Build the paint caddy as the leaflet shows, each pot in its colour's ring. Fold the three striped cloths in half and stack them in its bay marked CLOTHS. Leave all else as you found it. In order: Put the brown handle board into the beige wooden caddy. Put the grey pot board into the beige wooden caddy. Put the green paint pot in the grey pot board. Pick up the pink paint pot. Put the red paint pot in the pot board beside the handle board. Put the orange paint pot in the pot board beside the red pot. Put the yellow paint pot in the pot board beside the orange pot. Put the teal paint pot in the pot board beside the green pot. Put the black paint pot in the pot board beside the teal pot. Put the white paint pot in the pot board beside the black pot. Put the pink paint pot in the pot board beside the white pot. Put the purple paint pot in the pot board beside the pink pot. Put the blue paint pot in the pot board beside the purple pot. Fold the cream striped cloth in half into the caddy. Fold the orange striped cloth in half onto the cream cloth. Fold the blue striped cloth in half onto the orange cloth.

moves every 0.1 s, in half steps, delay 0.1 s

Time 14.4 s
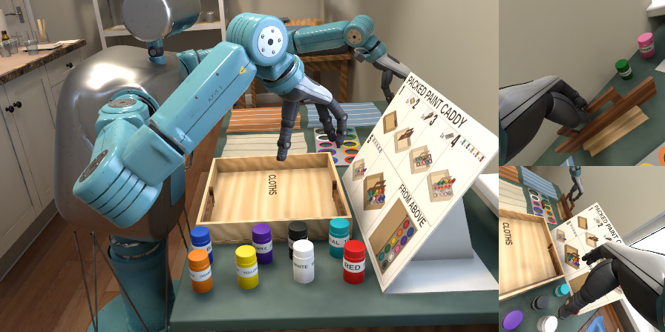C525 R519574425500600500584500554096t515488623i521606624m504606625e448567386 L594597547500600500402500518002t516463624i521446626m504445625e510561591

L498484500
L498472498
L500462500t502466483m501512494
L498452500500502498500
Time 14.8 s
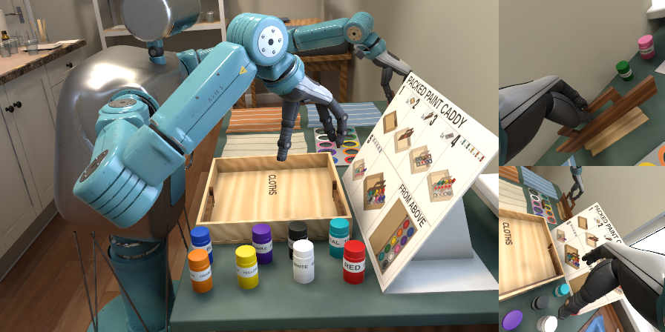C525 R519574425500600500584500554096t515488623i521606624m504606625e448567386 L594594547500600500402500518002t516463624i521446626m504445625e510559590

L491450497500504498500
L469460495500510500500e488474528
L446474493500516500500e487484555
L430486493500522500500e487496567
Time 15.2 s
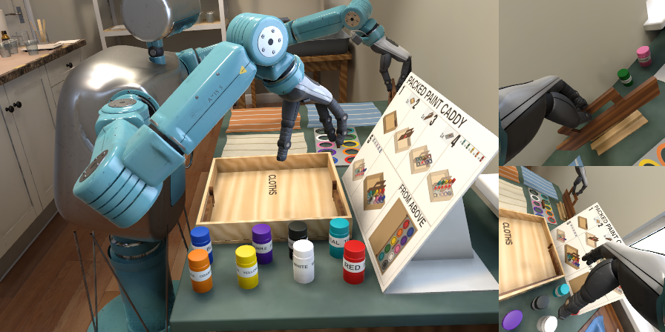C525 R519574425500600500584500554096t515488623i521606624m504606625e448567386 L591585546501600500402501522002t515463624i521447626m505445626e509554591

L422494493500524502500e481500568
L419496491500526502500
L417494489498526502500
L419496489498526502500
